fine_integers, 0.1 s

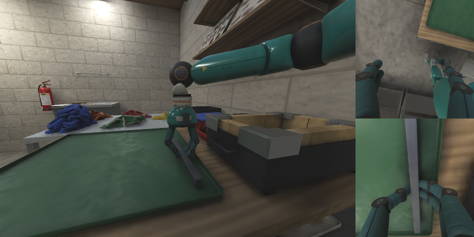R 499 -205 27, 0 0 -100, -18 -98 0, 10, tips 0 -14 145, 12 14 146, -12 14 146. L 301 364 303, 0 0 -100, 0 -100 0, 126, tips 0 75 145, 12 -74 147, -12 -74 147. Base. Head -26 12. Camera 188 -40 210, 88 -43 -20, -43 -90 0
49928,-20481,2747,31244,-2880,51,1042,0,-1362,14486,1152,1395,14577,-1151,1385,14646,30087,36415,30335,31402,29,-52,12610,0,7515,14544,1152,-7407,14654,-1151,-7407,14654,0,0,0,-4490,2015

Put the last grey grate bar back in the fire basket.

49931,-20474,3081,31252,-2892,58,0,0,1835,12512,1151,-1040,13400,-1151,-1457,13252,30077,36416,30333,31401,29,-51,12610,0,7515,14544,1152,-7408,14653,-1152,-7408,14653,-4,0,-1,-4475,2014
